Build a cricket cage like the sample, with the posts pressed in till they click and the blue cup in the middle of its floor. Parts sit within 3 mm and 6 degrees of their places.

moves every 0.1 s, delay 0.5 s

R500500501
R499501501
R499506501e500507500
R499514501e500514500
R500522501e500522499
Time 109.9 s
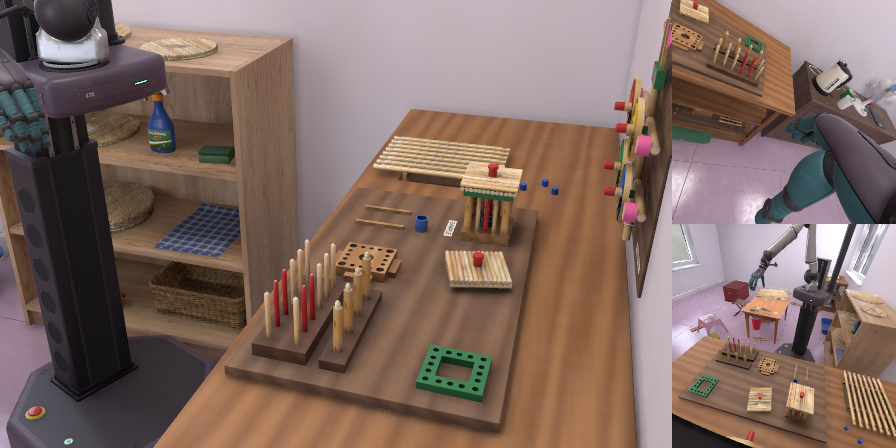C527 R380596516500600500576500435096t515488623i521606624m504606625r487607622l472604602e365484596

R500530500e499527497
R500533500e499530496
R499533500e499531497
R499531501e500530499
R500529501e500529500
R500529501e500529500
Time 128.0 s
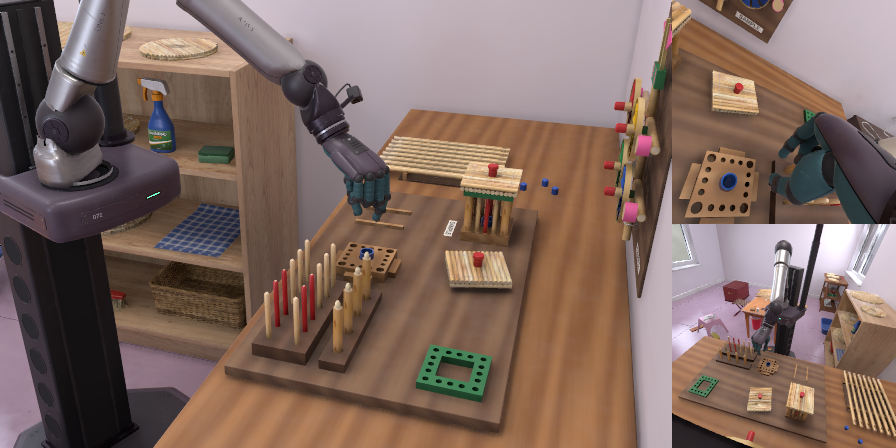C527 R513634525503600498579496438012t515528625i515566626m506543574r490540566l479539560e421528553

R498503491500500499500
hold
hold
hold
hold
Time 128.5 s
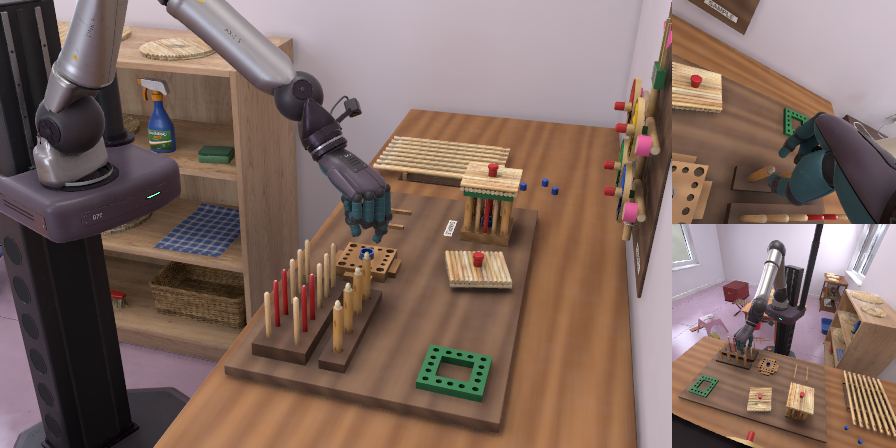C527 R512634506503600497579495438013t515527624i515566626m506543575r490540566l479539560e420529544

R499510500
R499520501
R499528501
R499529501e522511507
R499521500e516508505
hold
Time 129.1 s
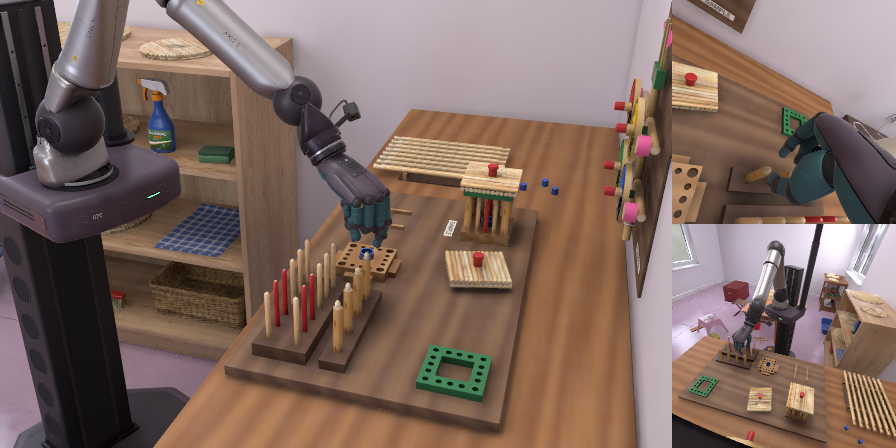C527 R512635504504600497579495438013t515527624i515566626m506543575r490540566l479539560e421529543

hold
hold
hold
Rt500505500i500494500
hold
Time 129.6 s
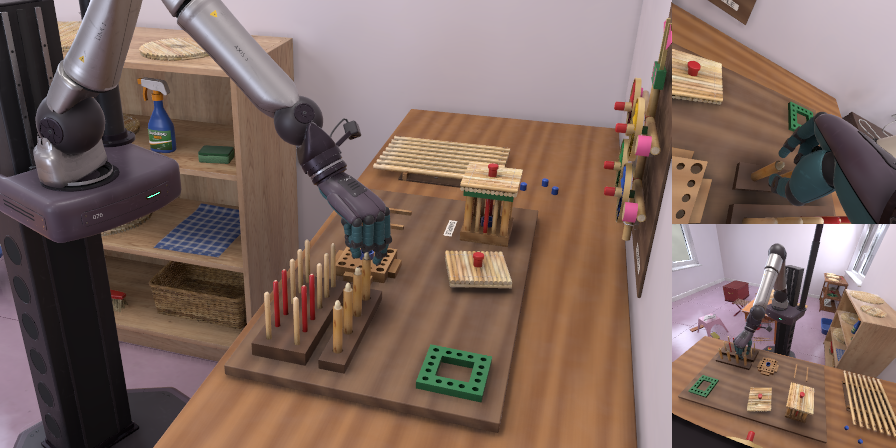C527 R512644505504600497579495439013t515527624i515566626m506543575r490540566l479539560e427532545

Rt500505500i500493500
Rt500505500i501493500
Rt500504500i501493500
Rt500501500i500496499
Rt501506498i501493497m500500498r500500499l500500499
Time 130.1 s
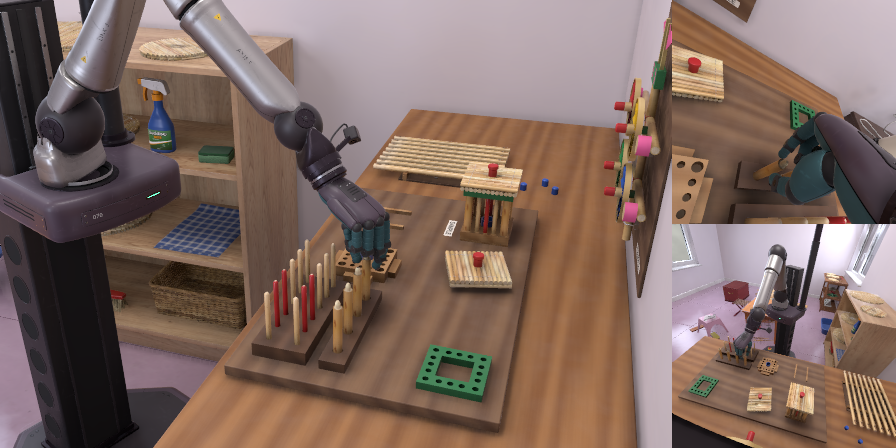C527 R512645505504600497579495438009t515530624i515564626m506543575r490540566l479539560e428533545

Rt501511496i502489495m500500497r500500497l500500497
R499497500t501513496i502489496m500500497l501500497
R499486500m500500497r500500497
R499472502m500500497r500500497l501501497
R503459513m500500497
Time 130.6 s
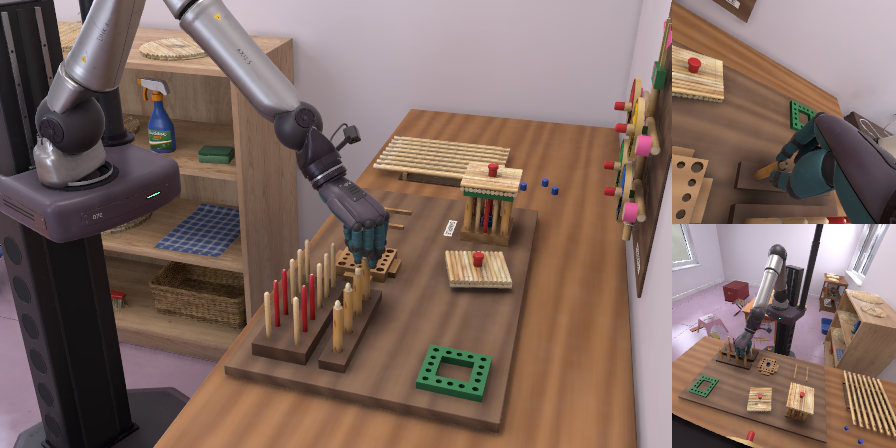C527 R512645505504600497579495438003t515532625i516557626m506543575r490540566l479539560e428533545

R507453528m500500497r500500497l500500498
R513461546m500500497r500500497l500500498
R517472559
R520485567m500500497r499501497l500501498
R521494570
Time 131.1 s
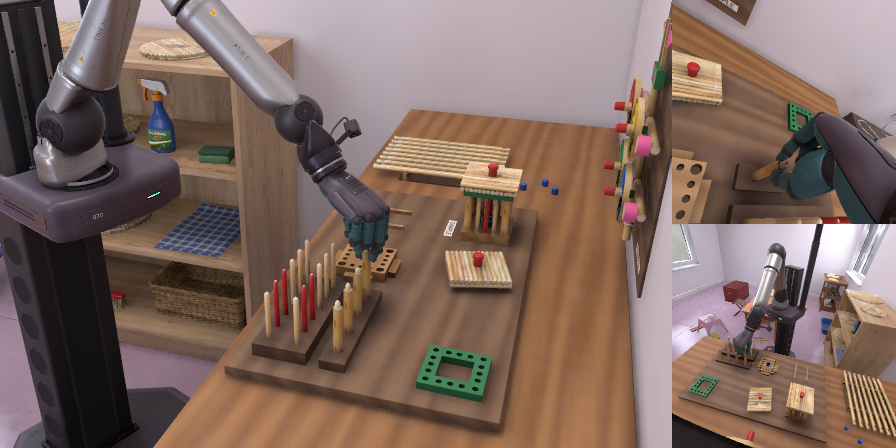C527 R513641505504600497579495438002t515534624i516557626m506544570r491540562l479540555e426532544

R521503567
R518512561t502511496m500501498r500501499l500501499e521510521
R512523544
R506528525
R501524510t501511497r500502499
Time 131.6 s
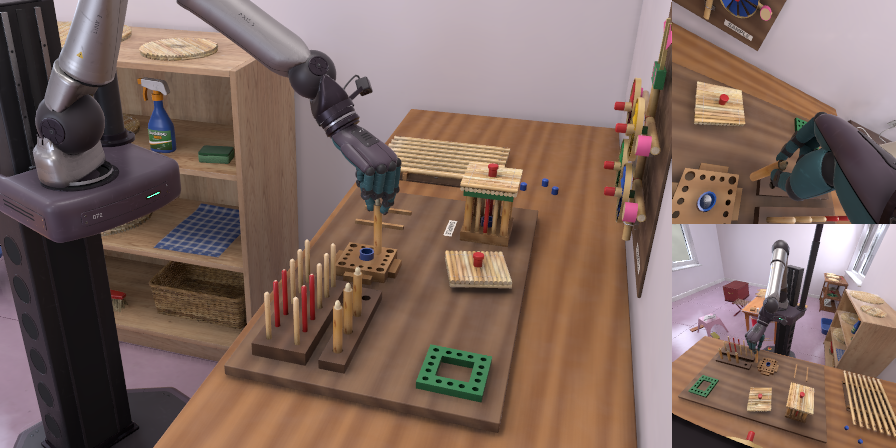C527 R519629523504600497579495438002t515534624i516557626m506544565r490541558l479540552e420528549

hold
R499506501
hold
hold
hold
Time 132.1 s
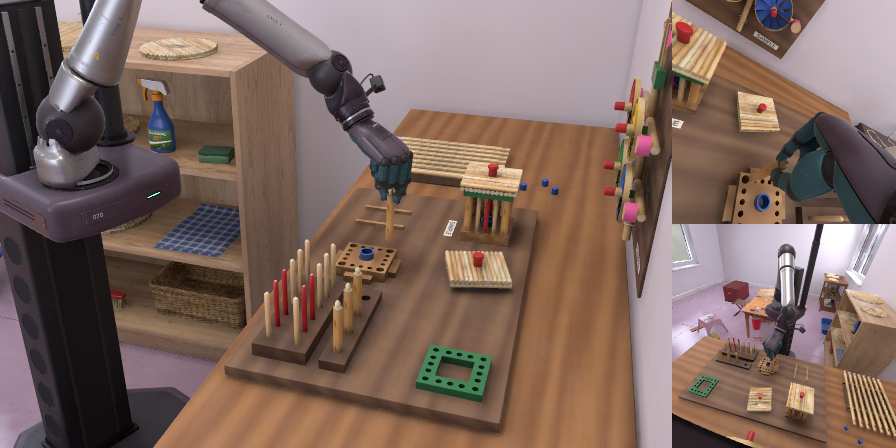C527 R525635542504600497579495438002t515534624i516557626m506545563r490542556l478541551e427531557

R499501500499500499500
R499503500
R499504500
R499504499
R499505500
R499506500
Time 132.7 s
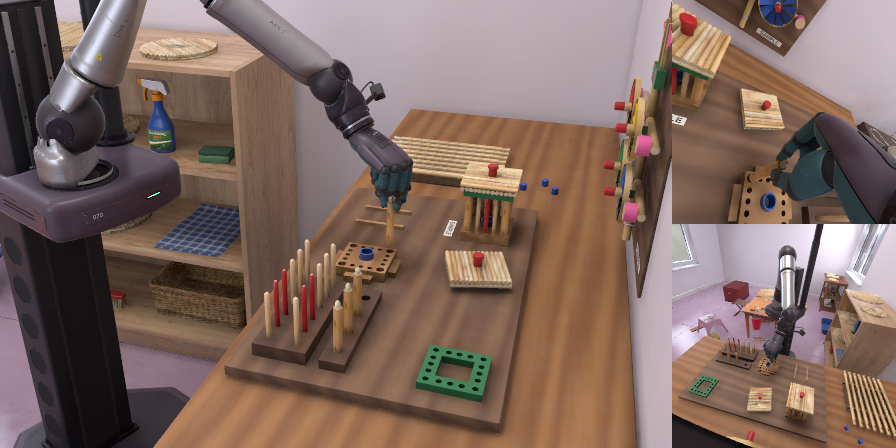C527 R525638543504600497579495438002t515534624i516557626m506545563r490543556l478541551e429532558

R499505500
hold
hold
hold
R498503500
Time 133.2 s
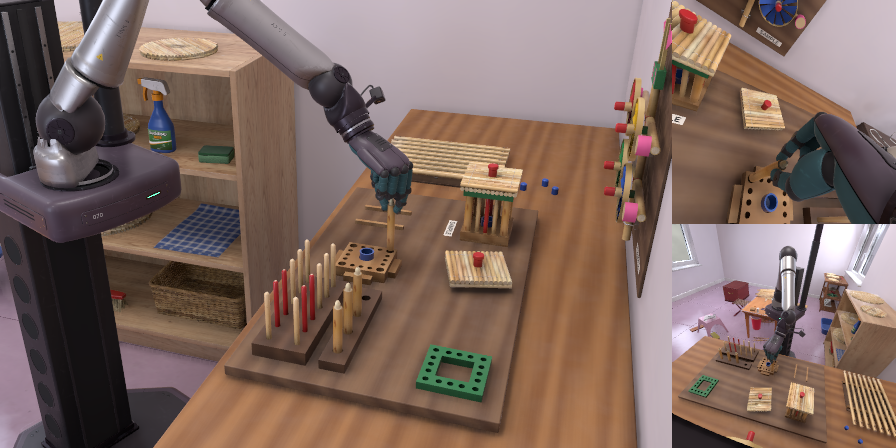C527 R525640542505600496579494438002t515534624i516557626m506545563r490543556l478541551e430533559

R498506500
R498508500
R499507500
hold
Rt501508498i501491497
Rt500503499i500497499
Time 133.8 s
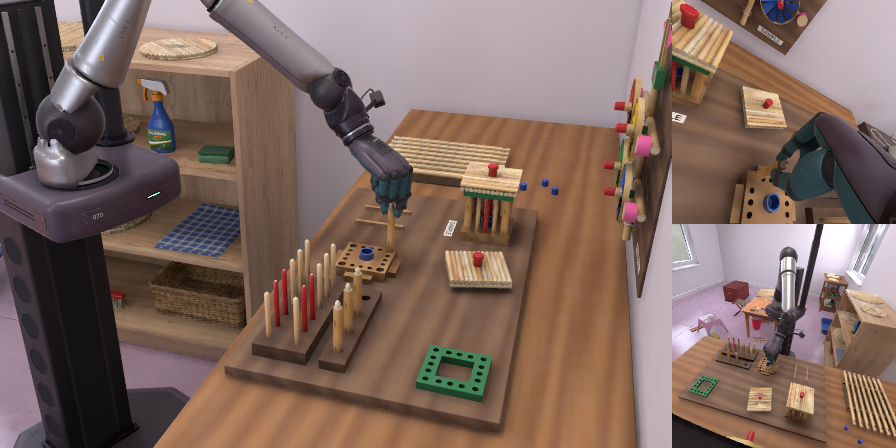C527 R525641542505600496579494438002t515534624i516557626m506545563r490543556l478541551e431534560

Rt500499500i500501500
Rt500497500i500503500
Rt500495500i500505500
hold
Rt500499500i499504500m500500502r500499502l500499502
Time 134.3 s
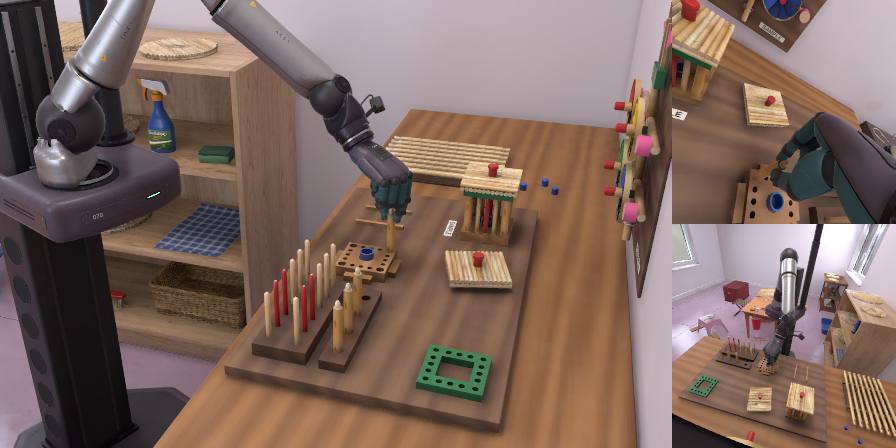C527 R525644542505600496579494438002t515534624i516557626m506545563r490543556l478541551e433535560

Rm500500504r500498506l500498505
R498498500t500502500i499500500m500499505r500499504l500499504
R498492500i500499500m500497505r500497504
R498487500m500498505r500498504l501500502
R498487500
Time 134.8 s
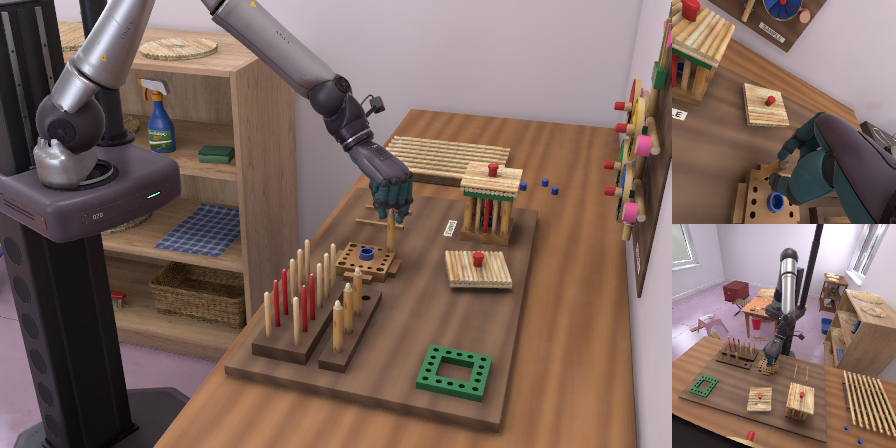C527 R525644542505600496579494438010t515528624i516563626m506545563r490543556l478541551e433535561

R498492500m500500502l500500502
Rm500500502r500501502l500500502
hold
Rm500501502
Rt500505500i501493500l500499501
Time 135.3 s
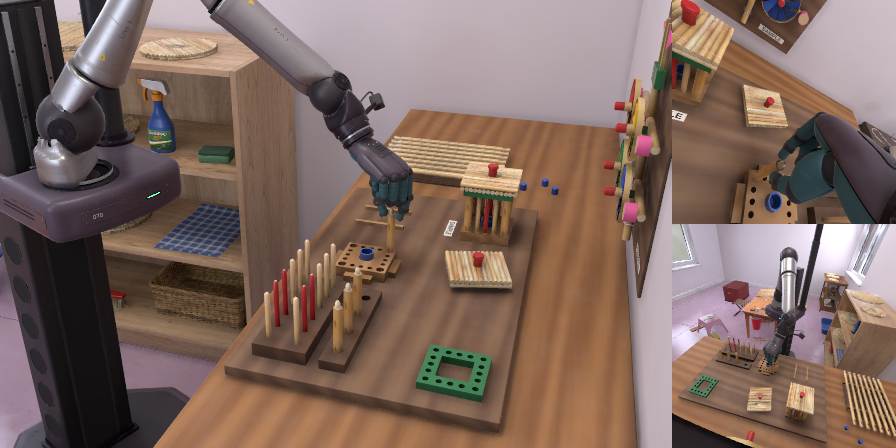C527 R525642543505600496579494439008t515530624i515564626m507542571r490539563l479540556e432534560

hold
Rt500505500i501493499
Rt500504500i501493499
Rt500504500
Rt500503499i500496499
Rt501508497i501493497m500500498r500500498l501501498
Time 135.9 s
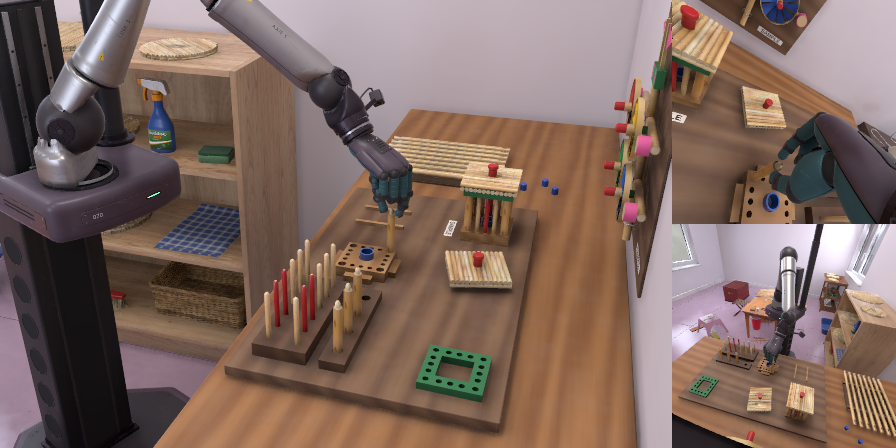C527 R525641543505600496579494438006t515531624i515562626m507543574r490540566l478539559e431533560

Rt501509497i501492497m500500497r500500497
R499501500t501512497i502490497m500500497l501501497
R498505500t501512496i502488496m500500497r500500497
R498510500m500500497r500500497l500500498
R498515500i502487495m500500497r500500497l500500498
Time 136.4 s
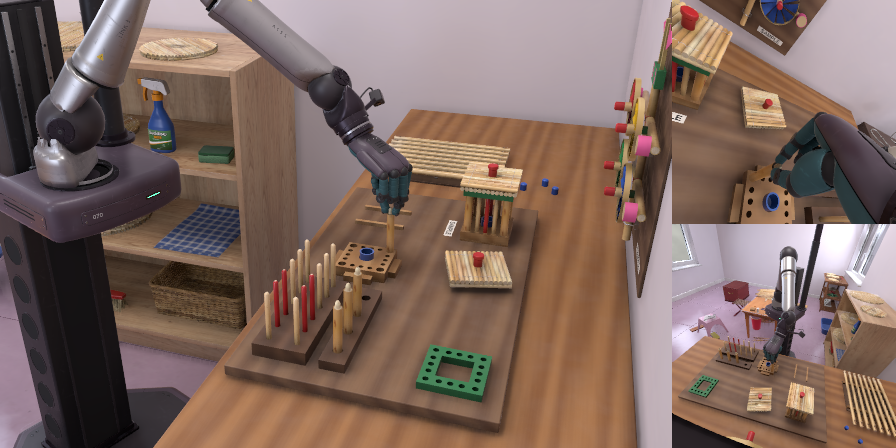C527 R525640543505600496579494438000t515535625i516555626m507543574r490540566l478539559e431533560

R498517500
R497517500m500500497r500500497l500501498
R497513500
R497507500m500500497r500501498l500501498
R497502500
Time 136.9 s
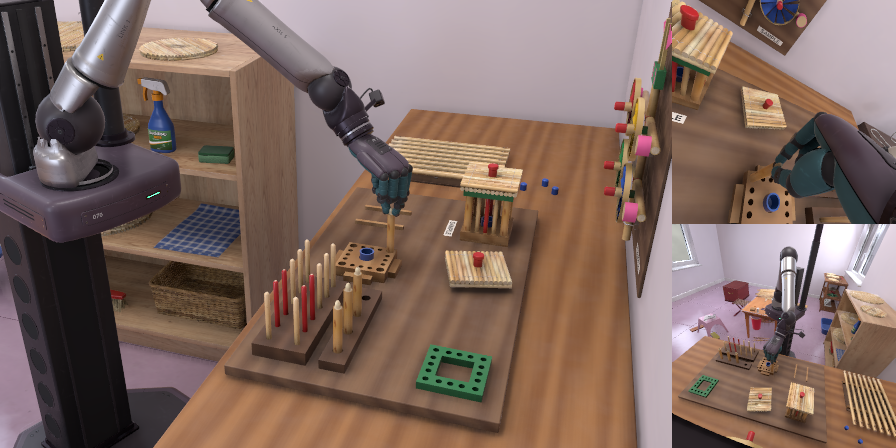C527 R525641542505600496579493438000t515537624i516555626m507543569r490540561l479540556e431534560

R498498500
R498495500m500501499r499501499l500501499
R498493500
R498493500
Ri502488496m500501499r500501499
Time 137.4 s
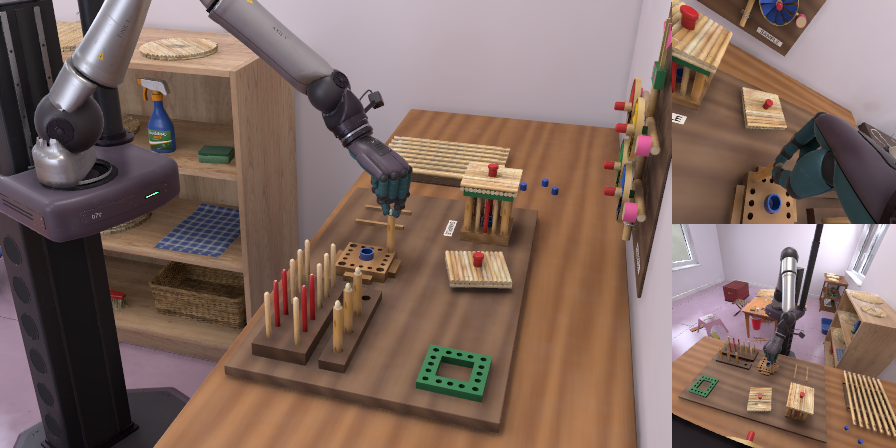C527 R525641542506600496578493438000t515537624i516554626m507543565r490540558l479541553e432534561

hold
hold
hold
R498500500
R498502500
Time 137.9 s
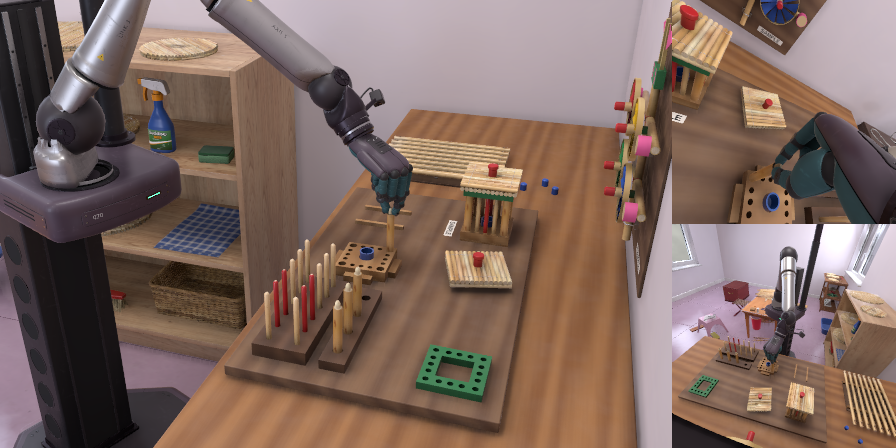C527 R525640542505600496579494438000t515536624i516554625m507544564r490542557l478542551e431533560

R498503500
R499503500t501509498i501491497
R499502500t500503499i500497499
Rt500499500i500501500
Rt500497500i500503500
Rt500495500i499504500
hold
